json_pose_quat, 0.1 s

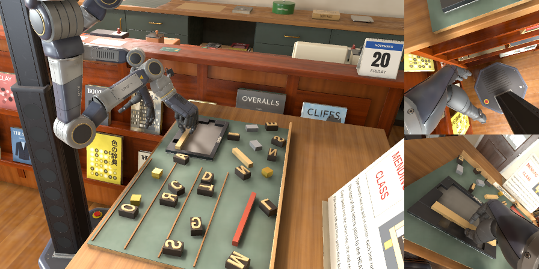R 389 -34 42, 3 -1 -100, 98 -21 3, 4, tips 15 34 124, 15 61 125, 7 45 62, -10 43 56, -22 42 51. L 164 126 -9, -52 -22 -82, -84 -3 54, 96, tips 15 12 123, 21 -106 124, 4 -106 125, -13 -107 122, -28 -104 102. Base. Camera 492 -1079 645, -4 86 -51, 100 6 3
{"right": {"position": [0.389, -0.034, 0.042], "rotation": [0.012, 0.777, 0.630, 0.007], "gripper": 0.004, "thumb": [0.015, 0.034, 0.124], "index": [0.015, 0.061, 0.125], "middle": [0.007, 0.045, 0.062], "ring": [-0.010, 0.043, 0.056], "little": [-0.022, 0.042, 0.051]}, "left": {"position": [0.164, 0.126, -0.009], "rotation": [0.269, 0.708, -0.640, -0.124], "gripper": 0.096, "thumb": [0.015, 0.012, 0.123], "index": [0.021, -0.106, 0.124], "middle": [0.004, -0.106, 0.125], "ring": [-0.013, -0.107, 0.122], "little": [-0.028, -0.104, 0.102]}, "base": [0.000, 0.000, 0.000]}

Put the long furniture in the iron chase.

{"right": {"position": [0.389, -0.034, 0.041], "gripper": 0.000, "thumb": [0.015, 0.035, 0.124], "index": [0.015, 0.060, 0.125], "little": [-0.021, 0.041, 0.051]}}
